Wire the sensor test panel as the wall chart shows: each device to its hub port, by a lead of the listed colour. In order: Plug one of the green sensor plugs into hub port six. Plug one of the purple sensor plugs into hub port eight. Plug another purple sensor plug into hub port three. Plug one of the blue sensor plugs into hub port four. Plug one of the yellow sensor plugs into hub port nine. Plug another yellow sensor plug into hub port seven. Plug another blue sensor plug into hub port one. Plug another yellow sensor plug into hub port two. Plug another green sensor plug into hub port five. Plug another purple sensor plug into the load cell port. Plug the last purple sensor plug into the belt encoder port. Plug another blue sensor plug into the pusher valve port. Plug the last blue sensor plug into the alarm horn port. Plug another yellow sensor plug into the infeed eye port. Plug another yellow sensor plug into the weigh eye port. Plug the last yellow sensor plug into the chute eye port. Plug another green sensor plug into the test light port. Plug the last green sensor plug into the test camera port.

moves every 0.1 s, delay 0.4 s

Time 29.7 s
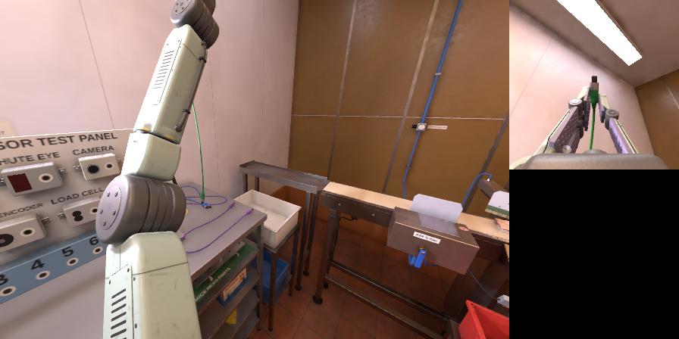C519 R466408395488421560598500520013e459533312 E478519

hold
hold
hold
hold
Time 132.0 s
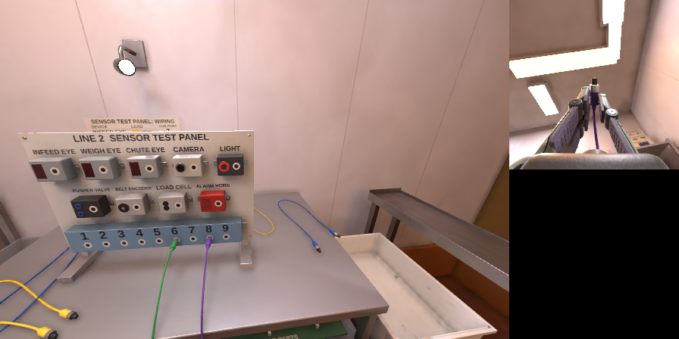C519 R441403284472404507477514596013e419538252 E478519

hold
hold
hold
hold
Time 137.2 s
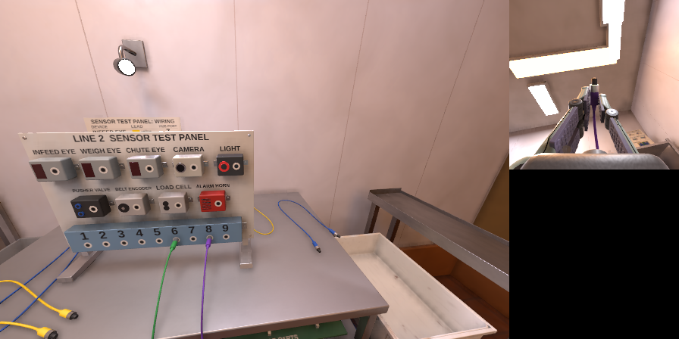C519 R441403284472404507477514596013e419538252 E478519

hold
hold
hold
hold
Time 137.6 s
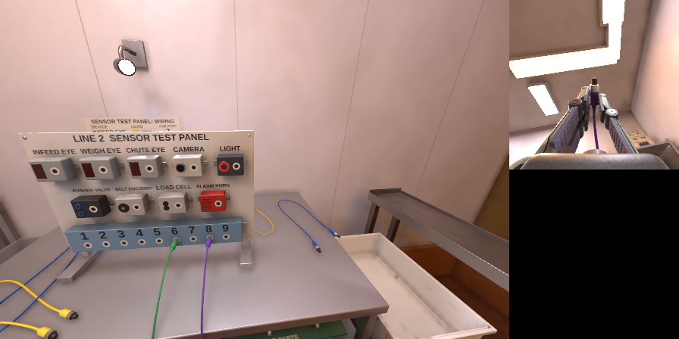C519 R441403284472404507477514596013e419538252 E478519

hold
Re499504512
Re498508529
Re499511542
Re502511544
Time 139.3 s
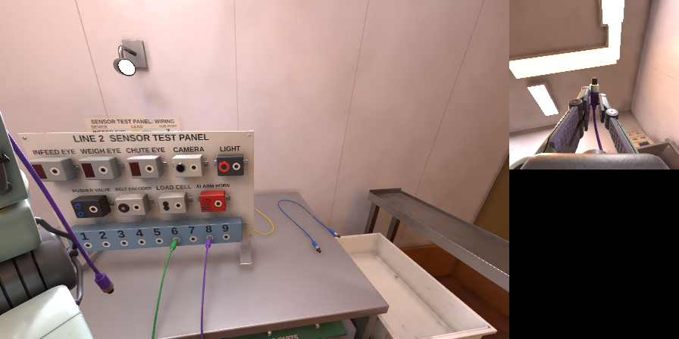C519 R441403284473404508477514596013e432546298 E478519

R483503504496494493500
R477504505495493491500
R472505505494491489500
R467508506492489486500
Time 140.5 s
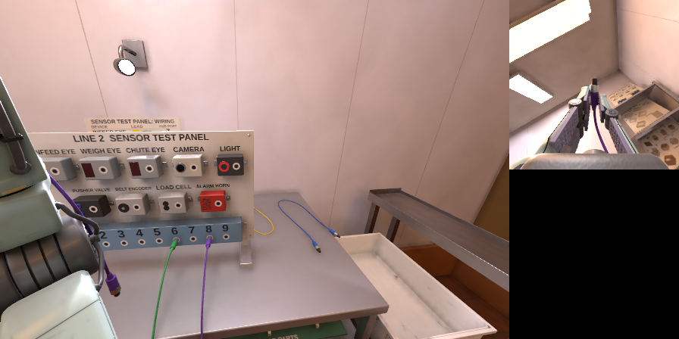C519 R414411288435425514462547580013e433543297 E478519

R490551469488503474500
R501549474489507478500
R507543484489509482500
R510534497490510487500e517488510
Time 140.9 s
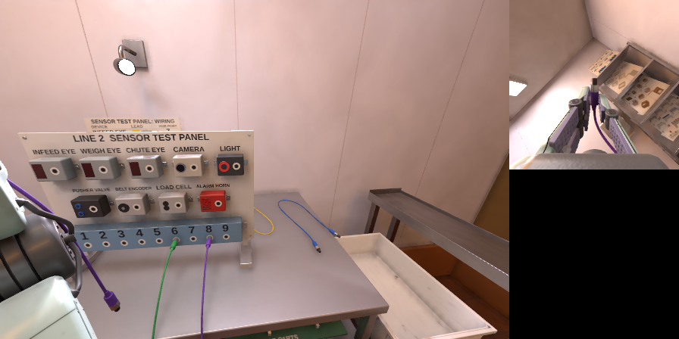C519 R399426281411457517477573564013e432538291 E478519

R509527506491510491500e541485536
R509528519490511492500e556486549
R509534530488512492500e560491548
R507540538487512492500e558497543
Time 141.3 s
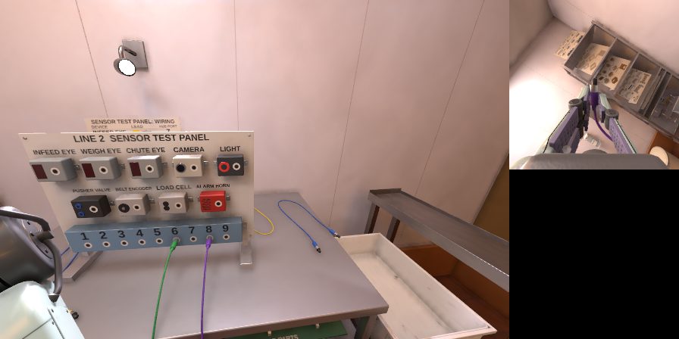C519 R398446270405489529506586551013e432533286 E478519

R505544542487511491500e552503536
R504547544488510489500e545508530
R503550543489509487500e539511526
R502551539490507486500e533512521
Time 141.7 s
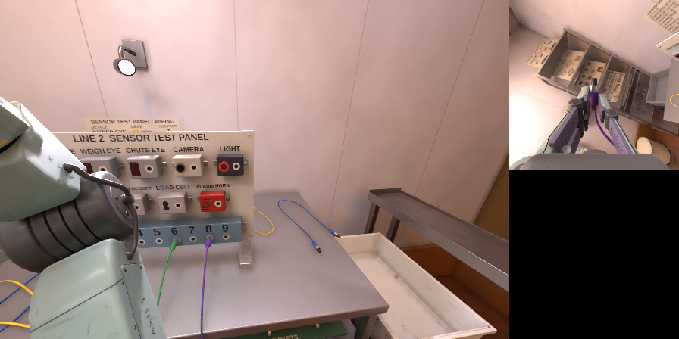C519 R402459277411505546524590536013e451528302 E478519

R501554537490506485500e530513519
R501555533491505484500e526514516
R501557531492504483500e528512514
R502557528492502482500e535506509
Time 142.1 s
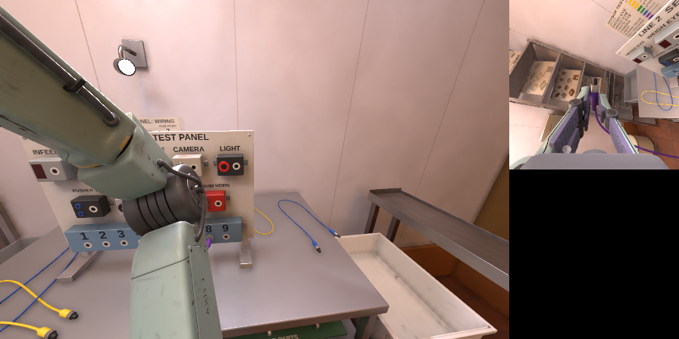C519 R404478294421525556540590517013e470531316 E478519

R502559526492501481500e538502506
R503558523492499481500e529505505
R503561521492498480500e514513508
R502562520491497480500e511513507
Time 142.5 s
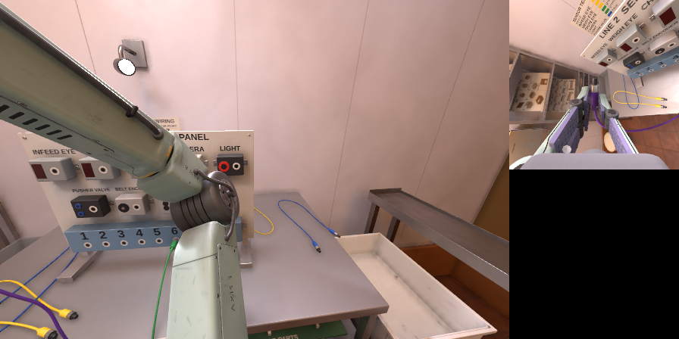C519 R404504310436551557563578501013e487537324 E478519

R502563518491496480500e509511506
R504561516492495480500e505514508
R504562514491494480500e505511506
R504563514491493480500e503512506
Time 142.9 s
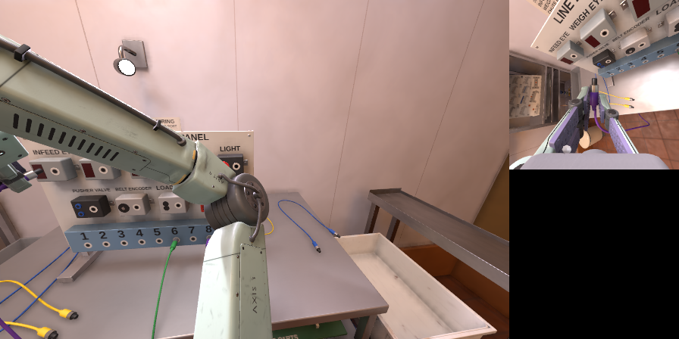C519 R405526318450570551579561495013e494540326 E478519

R505561512490492481500e497517508
R504560510490490482500e496516507
R504557510490490483500e498510504
R504546510492492487500e497511504
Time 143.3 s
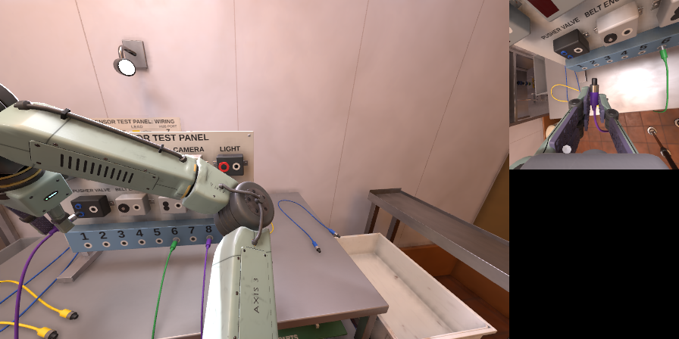C519 R406556326473589537595531495013e498546329 E478519

R503532509494494491500e496512505
R501518507496496495500
R501508504
R501503501
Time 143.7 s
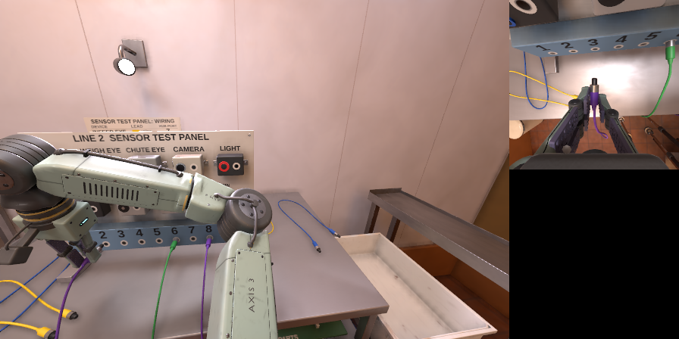C519 R408577330490597523600509505013e496550331 E478519

R500502501500500499500
hold
hold
hold
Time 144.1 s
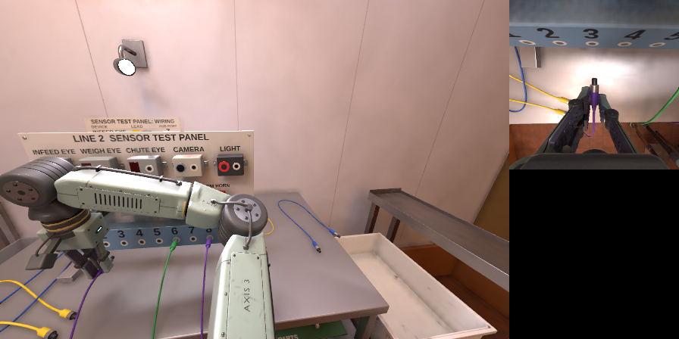C519 R408587333498599516599500510013e495555333 E478519

hold
hold
R501499500
R501499501
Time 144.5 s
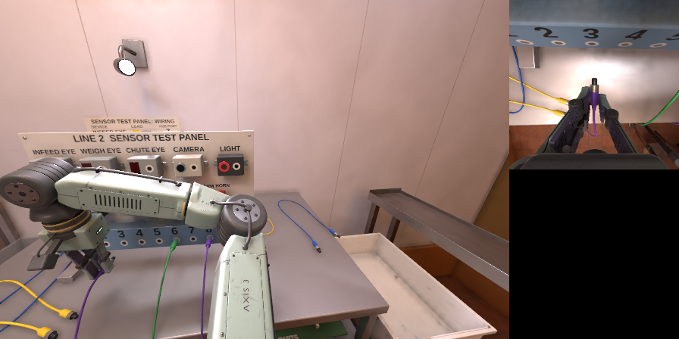C519 R408587333499599516599499511013e495555333 E478519

hold
hold
hold
R499500504
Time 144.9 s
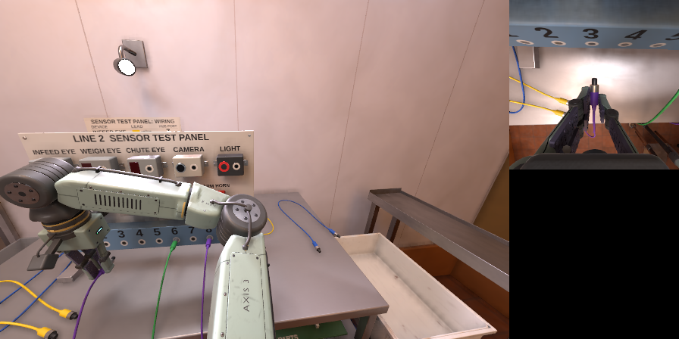C519 R409587333499599516599500510013e495555333 E478519

R498500510
R496501519
R495501525500500501500
R495500525
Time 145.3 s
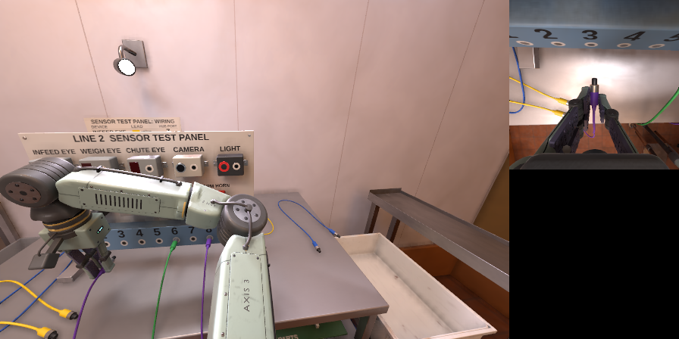C519 R409587333499599516599500510013e495555333 E478519

R497500520
R498500515
R499500512
R499500511
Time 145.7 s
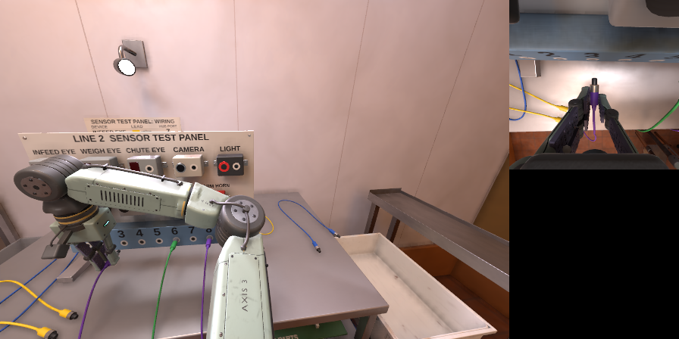C519 R407587340499599516599500510013e494556333 E478519

R500500513e500498499
R500501512e500497499
R500501511
hold
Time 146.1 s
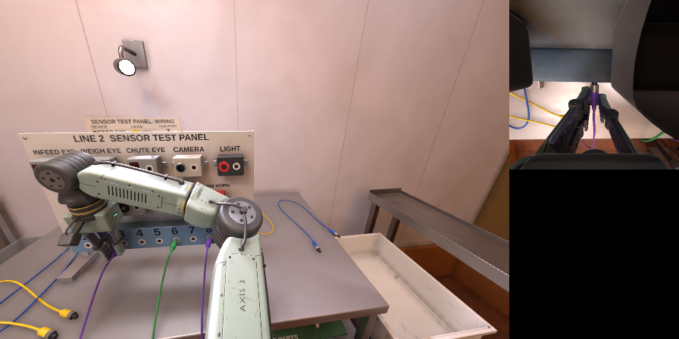C519 R406587347498599516599500511013e492557334 E478519

hold
R501500504
R501500501
R501500500
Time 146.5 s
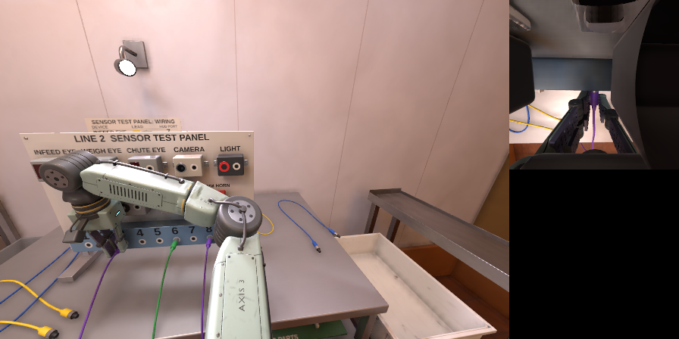C519 R406587349498599517599500511013e492556334 E478519

hold
hold
R501500505
R501500509
R501500510
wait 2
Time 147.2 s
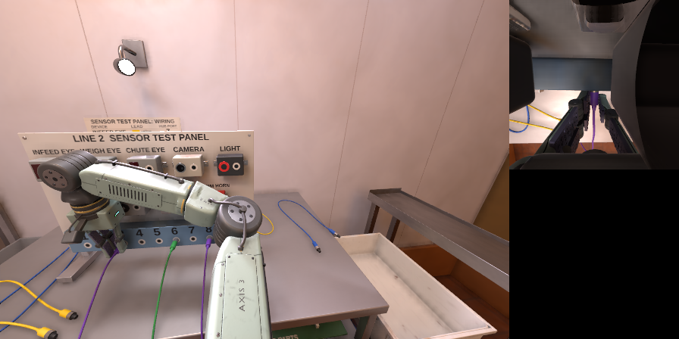C519 R406587349498599517599500511013e492556333 E478519

R501500503
R501500499
R502500498
R502500498
hold
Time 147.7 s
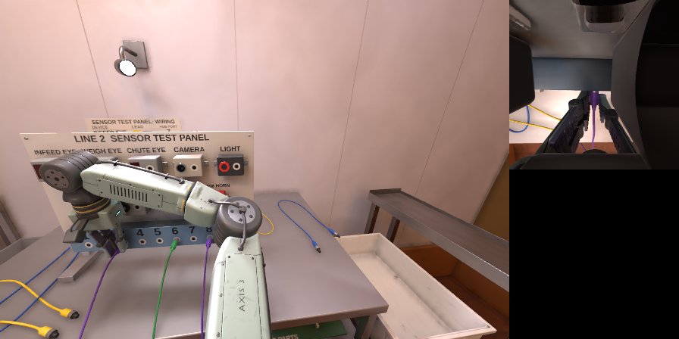C519 R406587349498599517599500511013e492556334 E478519

hold
R501500501
R501500504
R501500507
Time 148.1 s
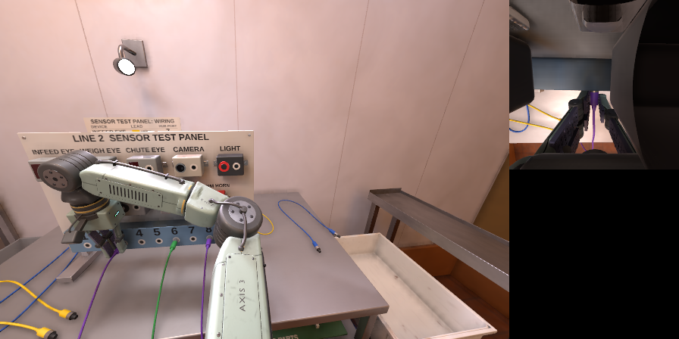C519 R406587348497599517599501511013e493556333 E478519

R501500509
R500500509
hold
hold
R501500503
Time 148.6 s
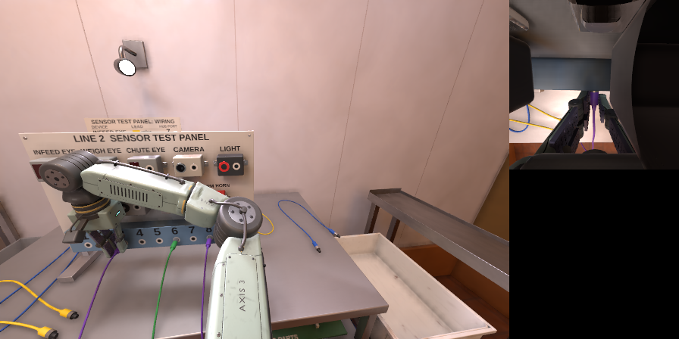C519 R406587349497599517599501511013e492557334 E478519

R501500499
R502500498
R502500498
hold
hold
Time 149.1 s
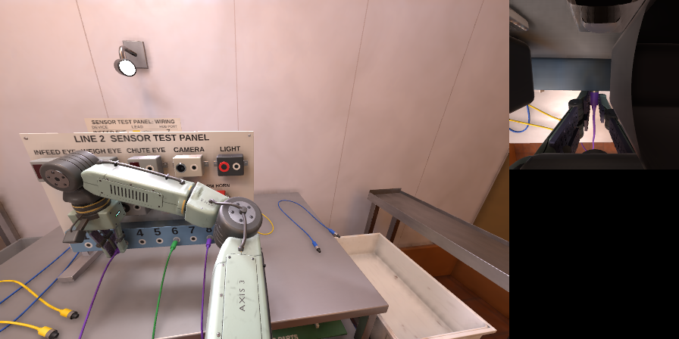C519 R406587349497599517599501510013e493557334 E478519

R501500499
R501500500499500499515
hold
R501500500
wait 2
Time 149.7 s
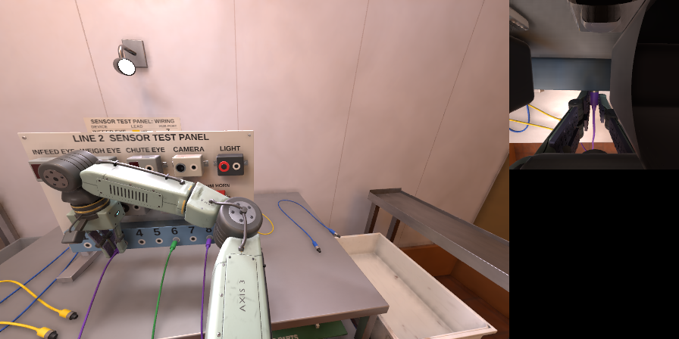C519 R406587348497599517599501511013e493557333 E478519

hold
R500498499
R501490494e500491497
R501480486
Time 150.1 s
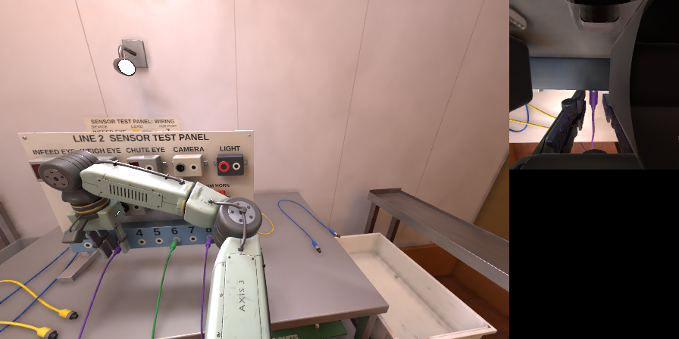C519 R406587348498599516599500511029e492557333 E478519

R502473477
R502475472
R502484479
hold
hold
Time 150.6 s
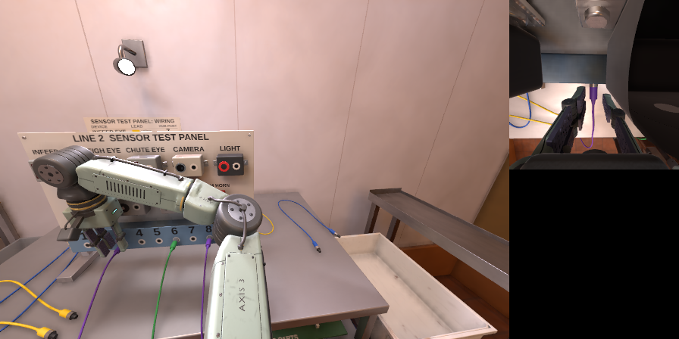C519 R406581345498599516599500511029e492552332 E478519

hold
R506500498499495499500
R514500495499488498500e514500500
R525501493499479497500e528493497
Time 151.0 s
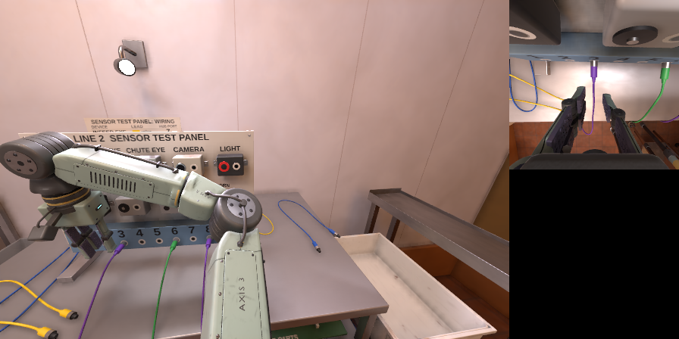C519 R407576338498599516599500511029e492550331 E478519

R533502491498472496500e534496497
R538502490497468495500e537497496
R537502491496468495500e536501496
R537502493497468495500e533504496
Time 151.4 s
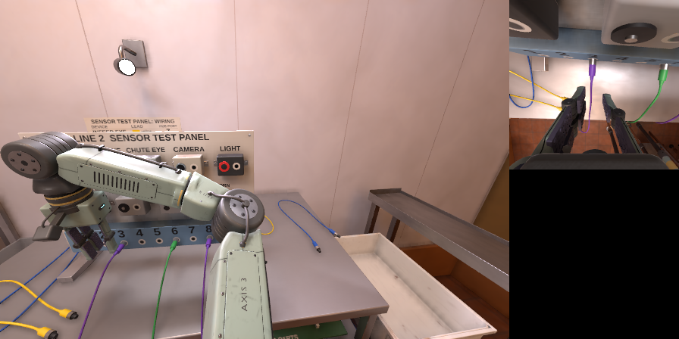C519 R410576337498599515598499518029e494550331 E478519

R537502494497468496500e534502493
R537502495496468496500e536497489
R536502497496468496500e534498489
R535502499497468496500e532501489
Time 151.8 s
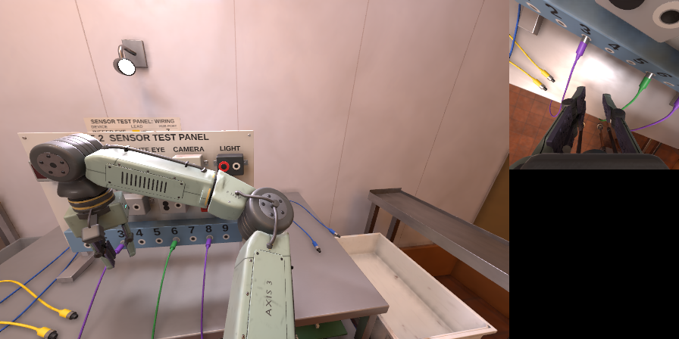C519 R424577333498599512582495557029e509549329 E478519

R535503502497468497500e531503488
R533502504496470498500e529500486
R530502506497473498500e525502488
R522502505498479498500e518499490
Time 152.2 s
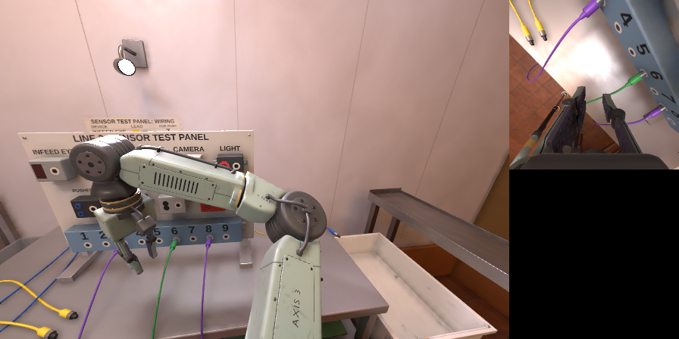C519 R441578331500600506542494590029e527550325 E478519

R516502505498484498500e513496491
R508500503499492499500e507494493
R503500501
hold
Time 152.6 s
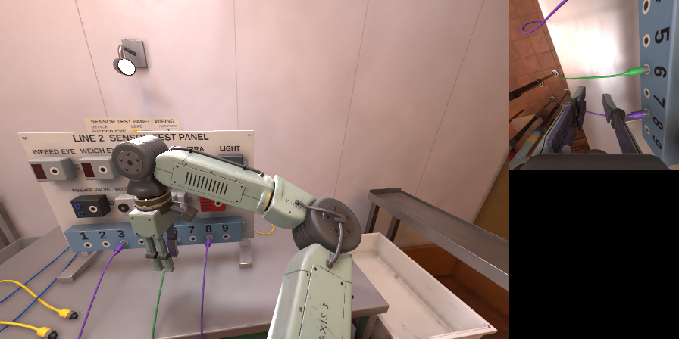C519 R452578333500600503507497600029e536550321 E478519

hold
hold
B500499498
hold
